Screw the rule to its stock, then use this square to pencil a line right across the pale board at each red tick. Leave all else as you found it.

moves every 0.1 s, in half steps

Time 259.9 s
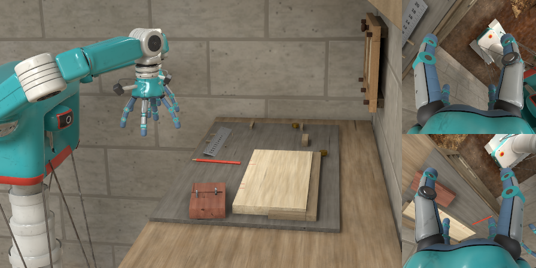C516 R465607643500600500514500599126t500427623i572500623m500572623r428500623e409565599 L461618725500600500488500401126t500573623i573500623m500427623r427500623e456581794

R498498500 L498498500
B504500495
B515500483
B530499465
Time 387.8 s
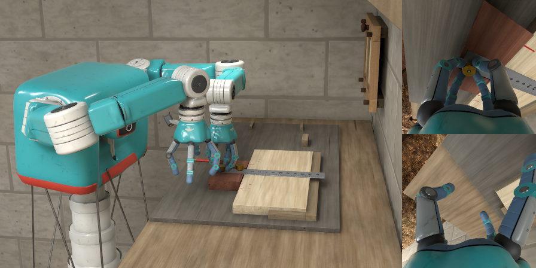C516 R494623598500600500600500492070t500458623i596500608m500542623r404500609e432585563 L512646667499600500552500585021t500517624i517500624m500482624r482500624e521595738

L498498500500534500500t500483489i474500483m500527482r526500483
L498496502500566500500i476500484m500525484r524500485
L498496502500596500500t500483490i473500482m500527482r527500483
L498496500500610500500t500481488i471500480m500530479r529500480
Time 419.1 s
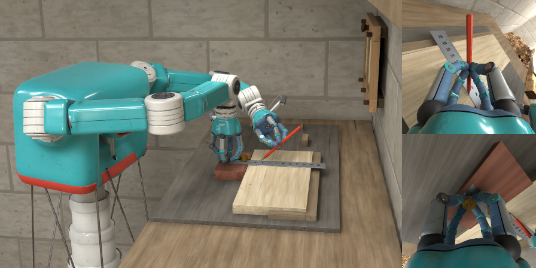C516 R516646684501600500595500468017t500484622i516500622m500515622r485500621e477595624 L555636686536543417502411455003t500508622i509500623m500491622r491500622e514616800

L557496487505492493500t501476482i462499458m502536465r536499462
L557496487507492493500t501476482i462499458m502536465r536499462
L557496487507492495500t501476482i462499458m502536465r536499462
Ri467499476r532499475 L557496487505490495500t501476482i462499458m502536465r536499462
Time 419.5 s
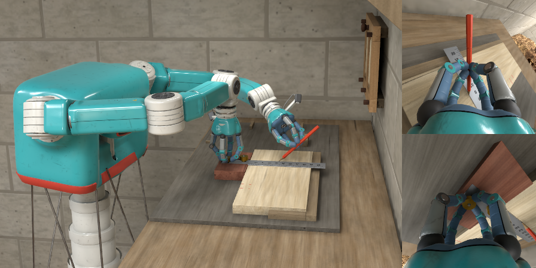C516 R516646684501600500595500468017t500484622i516500622m500515622r485500621e477595624 L568636684542546421502413450003t500508622i509500623m500491622r491500622e518613793

Ri467499476r532499475 L557496487505490493500t501476482i462499458m502536465r536499462
Ri467499476r532499475 L557496487505492493500t501476482i462499458m502536465r536499462
Ri467499476r532499475 L557496485505492495500t501476482i462499458m502536465r536499462
Ri467499476r532499475 L553496487505492495500t501476482i462499458m502536465r536499462
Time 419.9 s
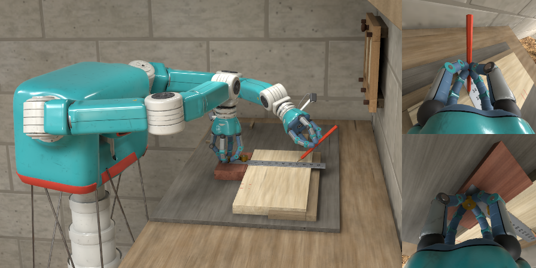C516 R516646684501600500595500468017t500484622i516500622m500515622r485500621e477595624 L581636681548548426502416446003t500508622i509500623m500491622r491500622e521613785

Ri467499476r532499475 L543496489505492495500t501476482i462499458m502536465r536499462
Ri467499476m500468476r532499475 L531496492503494496500t501476482i462499458m502536465r536499462
Ri467499476r532499475 L522496495502496498500t501476482i462499458m502536465r536499462
Ri467499476r532499475 L518498496t501476481i462499457m502536465r536499462
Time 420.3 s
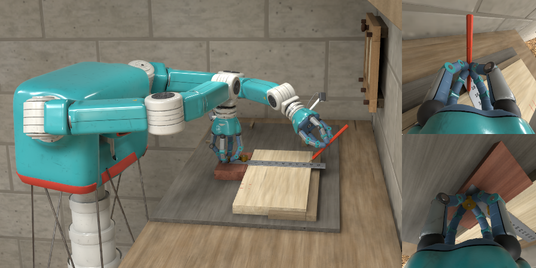C516 R516646684500600500595500468017t500484622i516500622m500515622r485500621e477595624 L587635680551549429502417444003t500508622i509500622m500491622r491500622e522612779

Ri467499476r532499475 L516498496502498498500t501476482i462499458m502536465r536499462
Ri467499476r532499475 L514498496t501476482i462499457m502536465r536499462
Ri467498476r532499475 L508498497500498498500t501476482i462499457m502536465r536499462
Ri467498476r532499475 Lt501476482i462499457m502536465r536499462
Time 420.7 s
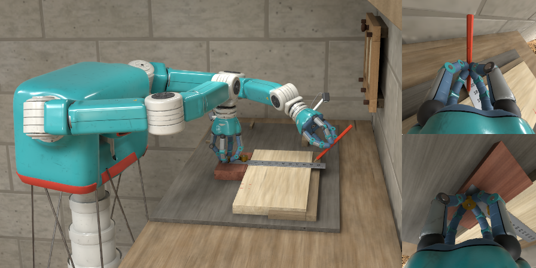C516 R516646684500600500595500468017t500484622i516500622m500515622r485500621e477595624 L590635679553549430501417444003t500508622i509500622m500491622r491500622e523612777

Ri467498476r532499475 Lt501476482i462499457m502536465r536499462
Ri467498476r532499475 Lt501476482i462499457m502536465r536499462
R501502494i467498476r532498475 L498494500t501476482i462499457m502536465r536499462e501490504
R497502480i467498476r532498475 L488484503498502502500t501476482i462499457m502536465r536499462e500488512
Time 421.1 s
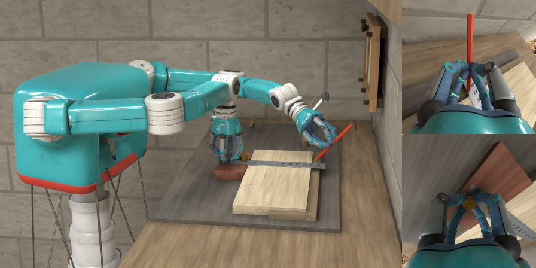C516 R516646684501600500595500468017t500484622i516500622m500515622r485500621e477595624 L589635679552548430501417444003t500508622i509500622m500491622r491500622e523611777

R495502464i467498476r532498475 L470472506494504503500t501476482i462499457m502536465r536499462e497490523
R494502456i467498476r532498475 L436478506491510507500t501476482i462499457m502536465r536499462
R495502460i467498476r532498475 L402488506487516510500t501476482i462499457m502536465r536499462
R497502474i467498476r532498475 L384496507485518512500t501476482i462499457m502536465r536499462
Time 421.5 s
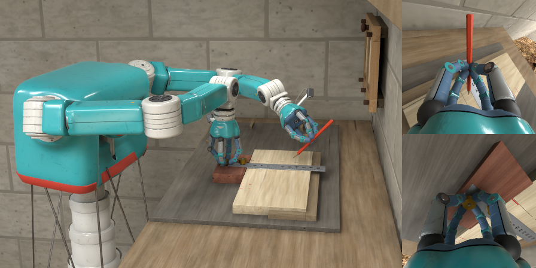C516 R515646677501600500595500468017t500484622i516500622m500515622r485500621e475595617 L573631680543546422502413450003t500508622i509500622m500491622r491500622e521610785

R500502486i467498476r532498476 L380496507483520512500t501476482i462499457m502536465r536499462
Ri467498476r532498476 L390500506487518510500t501476482i462499457m502536465r536499462
Ri467498476r532498476 L406504508491512507500t501476482i462499457m502536465r536499462
R501502496i467498476r532498475 L428508507495506505500t501476482i462499457m502536465r536499462
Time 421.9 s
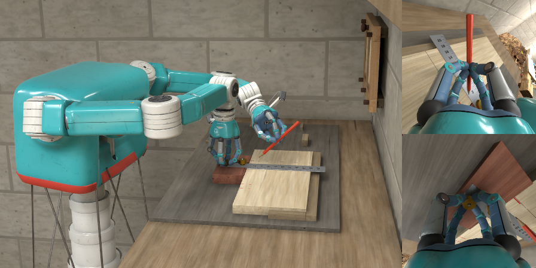C516 R515646677500600500595500468017t500484622i516500622m500515622r485500621e475595616 L550632681532541414502409458003t500508622i509500622m500491622r491500622e516615796

R504502498i467498476r532498475 L453512508t501476482i462499457m502536465r536499461e490514515
Ri467498476r532498475 L476508505t501476482i462499457m502536465r536499461
Ri467498476r532498475 L492504501t501476482i462499457m502536465r536499461
Ri467498476r532498475 L500502500t501476482i462499456m502536465r536499461
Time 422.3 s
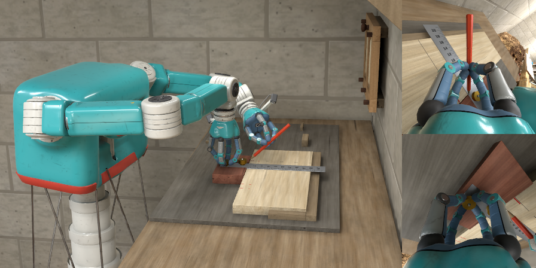C516 R515646677500600500595500468017t500484622i516500622m500515622r485500621e475595617 L546634682532540414503409458003t500508622i509500622m500491622r491500622e515617798

Ri467498476r532498475 Lt501476482i462499456m502536465r536499461
Ri467498476r532498475 Lt501476482i462499456m502536465r536499461
Ri467498476r532498475 Lt501476482i462499456m502536465r536499461
Ri467498476r532498475 Lt501476482i462499456m502536465r536499461
Ri467498476r532498476 Lt501476482i462499456m502536465r536499461
Ri467498476r532498476 Lt501476482i461499456m503536465r536499461
Ri467498476r532498476 L502498500t501476482i461499456m503536465r536499461
Ri467498476r532498475 Lt501476482i461499456m503536465r536499461
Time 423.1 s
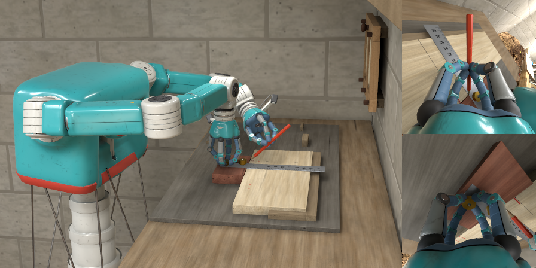C516 R515646677500600500595500468017t500484622i516500622m500515622r485500621e475595617 L546634682532541414503409458003t500508622i509500622m500491622r491500622e515618798

Ri467498476r532498475 Lt501477482i461499456m503536465r536499461
Ri467498476m500468477r532498475 Lt501477482i461499456m503536465r536499461
Ri467498476r532498475 Lt501477482i461499456m503536465r536499461
R501502496i467498476r532498475 Lt501477482i461499456m503536465r536499461
R501500492i467498476r532498475 Lt501477482i461499456m503536465r536499461
Ri467498476r532498476 Lt501477482i461499456m503536465r536499461
Ri467498476r532498476 Lt501477482i461499456m503536465r536499461
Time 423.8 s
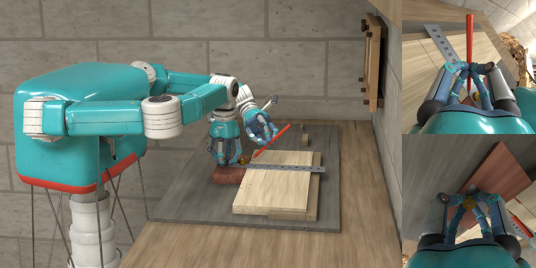C516 R515646677500600500595500468017t500484622i516500622m500515622r485500621e475595616 L546634682531540414503409458003t500508622i509500622m500491622r491500622e515618798

Ri467498476r532498476 Lt501477482i461499456m503536465r536499461
Ri467498476r532498476 Lt501477482i461499456m503536465r536499461
Ri467498476r532498476 Lt501477482i461499456m503536465r536499461
R502500498i467498476r532498475 Lt501477483i461499456m503536466r536499461
Ri467497476r532498476 Lt501477483i461499456m503536466r536499461
Ri468497476r532498475 Lt501477483i461499456m503536466r536499461
Ri468497476r532498475 Lt501477483i461499456m503536466r536499461
Ri468497476r532498475 Lt501477483i461499456m503536466r536499461
Ri467497476r532498475 Lt501477483i461499456m503536466r536499461
Ri467497476r532497475 Lt501477483i461499456m503536466r536499461
Ri467497476r532497475 Lt501477483i461499456m503536466r536499461
Ri467497476r532497475 L498502500t501477483i461499456m503536466r536499461
Ri467497476r532497475 L498510496498500498500t501477483i461499456m503536466r536499461
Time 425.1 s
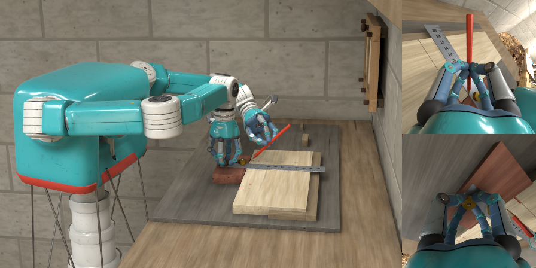C516 R515646677500600500595500468017t500484622i516500622m500515622r485500621e475595616 L546634682532541414503409458003t500508622i509500622m500491622r491500622e515618798

Ri467497476r532497475 L495514495t501477483i461499456m503536466r536499461
Ri467497476r532497475 L497510494498498498500t501477483i461499456m503536466r536499461
R502500498i467497476r532497475 L497504494t501477483i461499456m503536466r536499461
Ri467497476r532497475 L498502496500500500500t501477483i461499456m503536466r536499461
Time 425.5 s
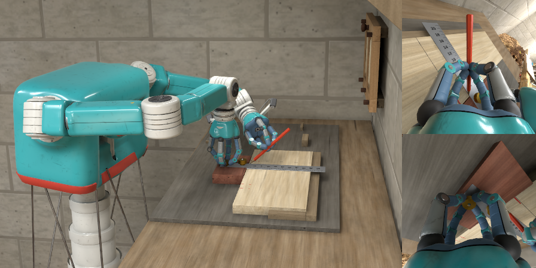C516 R515646677500600500595500468017t500484622i516500622m500515622r485500621e475595616 L545636681533539414502409460003t500508622i509500623m500491622r491500622e514621797

Ri468497476r532497475 Lt501477483i461499455m503536466r536499461
Ri468497476m501469477r532497475 Lt501477483i461499455m503536466r536499461
Ri468497476r532497475 Lt501477483i461499455m503536466r536499461
Ri467497476r532497475 L512498497502498498500t501477483i461499455m503536466r536499461
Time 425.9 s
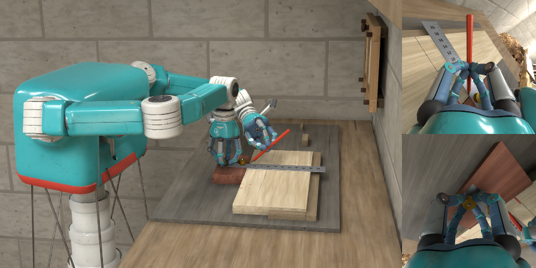C516 R515646677500600500595500468017t500484622i516500622m500515622r485500621e475595616 L546637681532539414502409459003t500508622i509500623m500491622r491500622e514621797

Rt500524483i467497476r532497475 L529498492503496496500t501477483i461499455m503535466r536499461
Ri467497476r532497475 L545498488503494496500t501477483i461499455m503535466r536499461
Ri467497476r532497475 L553496487505492495500t501477483i461499455m503535466r536499461
Ri467497476m501468477r532497475 L555496487507492495500t501477482i461499455m503535466r536499461
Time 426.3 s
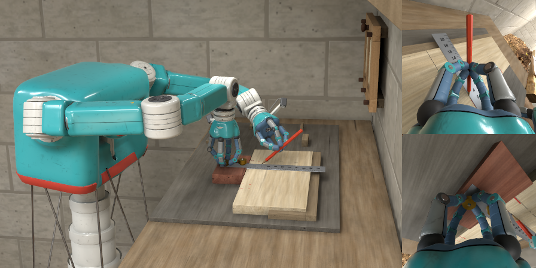C516 R515646677500600500595500468017t500484622i516500622m500515622r485500621e475595616 L555636678537542417501411455003t500508622i509500623m500491622r491500622e517620792

Ri467497475r532497474 L557496487507492493500t501477482i461499455m503535466r536499461e514486470
Ri467497475m501468476r533497474 L557496485505492493500t501477483i461499455m503535466r536499461e514486468
Ri467497475m501468476r533497474 L557496487505490493500t501477483i461499455m503535467r536499461
Ri467497475m501468476r533497474 L557496487505490493500t501477483i461499455m503535467r536499461
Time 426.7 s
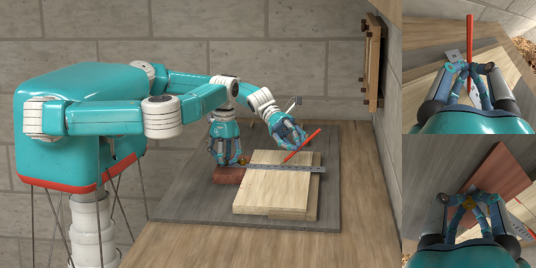C516 R515646677500600500595500468017t500484622i516500622m500515622r485500621e475595616 L568636676544544422501413451003t500508622i509500623m500491622r491500622e520616786

Rt500525483i467497475m501468476r533497474 L557496487505492495500t501477483i461499455m503535467
Ri466497475m501468476r533497474 L557494485505492495500t501477483i461499455m503535467r536499461
Rt500524483i466497475m501468476r533497474 L557494485505490493500t501477483i461499455m503535467
Ri467497475m501468476r533497474 L549496488505492493500t501477483i461499455m503535467
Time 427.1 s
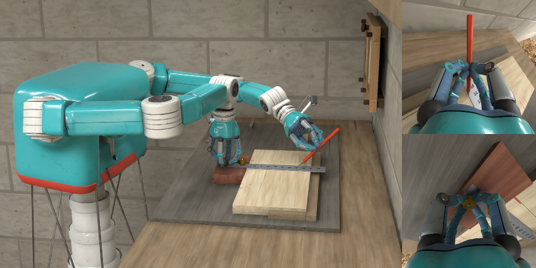C516 R515646677500600500595500468017t500484622i516500622m500515622r485500621e475595616 L581635673550546427501415447004t500508622i509500622m500491622r491500622e522614778

Ri467497474m501468476r533497474 L537496491503494496500t501476483i461499455m503535467
Ri467497474m501468476r533497474 L525496493502496498500t501476483m503535467
Ri466497475m501468476r533497474 L517496494502496498500t501477483m503535467
Rt500525483i466497475m501468476r533497474 L516498496t501476483m503535467
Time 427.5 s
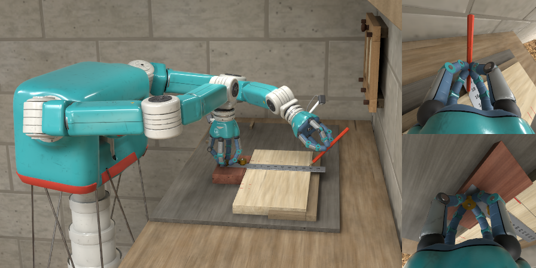C516 R515646677500600500595500468017t500484622i516500622m500515622r485500621e475595616 L586635672553547429501416445004t500508622i509500622m500491622r491500622e523613773

Ri466497475m501468476r533497474 L516498496t501476483m503535467
Ri466497475m501468476r533497474 L510498497500498500500t501476483m503535467
Ri466497474m501468476r533497473 L504498499t501476483m503535467
Ri467497475m501468476r533497474 Lt501476483m503535467
Ri467497475m501468476r533497474 Lt501476483m503535467
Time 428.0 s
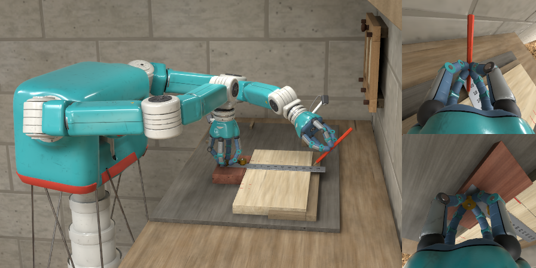C516 R515646677500600500595500468017t500484622i516500622m500515622r485500621e475595616 L588635672554547430501417445004t500508622i509500622m500491622r491500622e523613771

Rt500524483i467497475m501468476r533497474 Lt501476483m503535467
R500500488i467497475r533497474 L494490497t501476483m503535467
R496500468i467497475r533497474 L483476492498502500500t501476482m503535467
R491500445t500525483i466497474m501468476r533497474 L461472475494506503500t501476482m503535467
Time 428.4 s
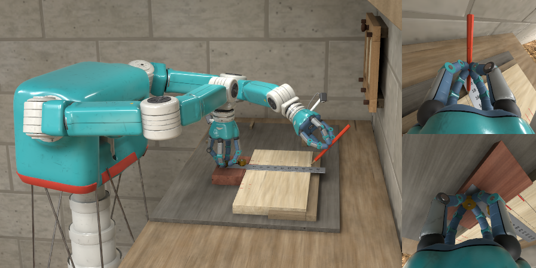C516 R514646673500600500595500468017t500484622i516500622m500515622r485500621e475595614 L586632670553546429501416446003t500508622i509500622m500491622r491500622e524612771

R487500427i466497474m501468476r533497473 L429484452493510505500t501477483m503535467e501504490
R486500421i466497474m501468476r533497474 L405496435491512507500t501477483m503535467e500514482
R486500419i466497474m501468476r533497474 L396496428489514509500t501477483m503535467
R485500417i466497474m501468476r533497474 L394496427487514510500t501477483m503535467
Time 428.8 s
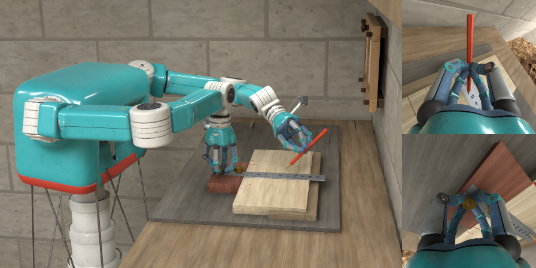C516 R511646658501600501595500468017t500484622i516500622m500515622r485500621e470595601 L566631656543543421501412452003t500508622i509500622m500491622r491500622e523615767

R485500417i466497474m501468476r533497474 L394494429487514510500t501477483m503535467
R486500419i466497475m501468477r533497474 L399498436489514507500t501477483m503535467
R486500421i466497475m501468477r533497474 L407502449493512505500t501477483m503535467
R489500431i466497474m501468477r532497474 L422506470495508505500t501477483m503535467
